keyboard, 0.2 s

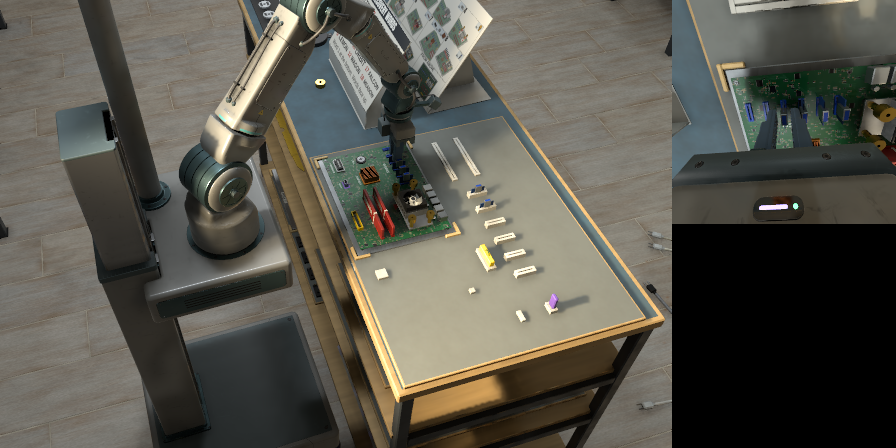R 140 1200 1286, 1 100 0, 29 0 -96, 17. Base. Camera 1257, 0 75 66, 100 1 0

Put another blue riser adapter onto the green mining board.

> r5 z5
